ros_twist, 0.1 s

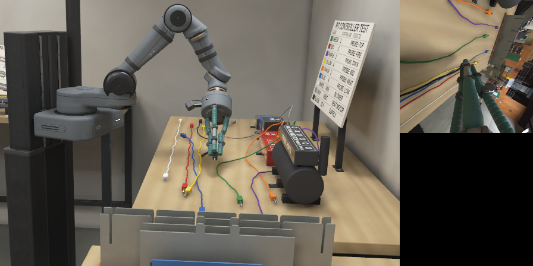R 579 -42 936, 23 -70 -67, 87 -16 47, 16. Base. Camera 1033 -1457 1347, -33 92 -23, 94 34 3

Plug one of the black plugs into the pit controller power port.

twist: {linear: {x: 0.015, y: 0.134, z: 0.041}, angular: {x: 0.58, y: -0.17, z: -0.36}}
gripper: {position: 0.000}
cmd_vel: {linear: {x: 0.000, y: 0.000}, angular: {z: 0.00}}
